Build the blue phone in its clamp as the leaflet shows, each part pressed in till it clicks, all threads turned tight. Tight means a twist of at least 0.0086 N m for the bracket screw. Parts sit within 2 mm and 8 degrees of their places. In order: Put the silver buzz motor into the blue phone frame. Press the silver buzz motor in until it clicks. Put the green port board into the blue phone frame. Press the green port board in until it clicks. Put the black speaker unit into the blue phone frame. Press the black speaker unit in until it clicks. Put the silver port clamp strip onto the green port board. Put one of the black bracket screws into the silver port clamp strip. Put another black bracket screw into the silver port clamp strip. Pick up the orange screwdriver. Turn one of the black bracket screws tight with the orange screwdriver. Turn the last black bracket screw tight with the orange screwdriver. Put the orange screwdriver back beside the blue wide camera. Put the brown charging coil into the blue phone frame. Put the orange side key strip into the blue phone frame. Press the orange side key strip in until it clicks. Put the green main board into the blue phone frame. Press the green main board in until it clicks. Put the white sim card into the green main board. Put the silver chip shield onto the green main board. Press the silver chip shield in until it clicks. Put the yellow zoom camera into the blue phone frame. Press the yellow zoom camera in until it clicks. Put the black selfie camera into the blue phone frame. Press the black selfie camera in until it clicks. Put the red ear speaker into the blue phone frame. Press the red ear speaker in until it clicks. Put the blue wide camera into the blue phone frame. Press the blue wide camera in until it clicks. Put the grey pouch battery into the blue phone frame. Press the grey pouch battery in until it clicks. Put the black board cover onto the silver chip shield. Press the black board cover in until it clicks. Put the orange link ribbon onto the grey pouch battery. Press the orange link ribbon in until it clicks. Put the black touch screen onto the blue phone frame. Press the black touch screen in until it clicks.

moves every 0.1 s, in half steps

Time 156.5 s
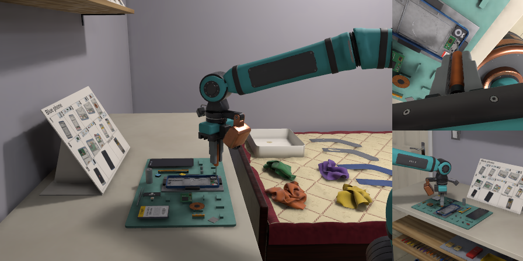C517 R515598495500600500564500577015

R502508499500504500500
R502504499501566502500
R502502499501608502500
R503502500500628500500
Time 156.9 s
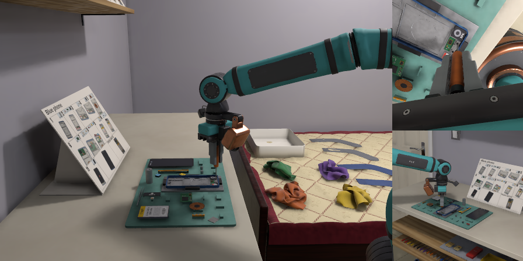C517 R515599495500600500580499560015

R502502501499632502500
R502502501499632502500
R502502499500632500500
R502502498500634500500
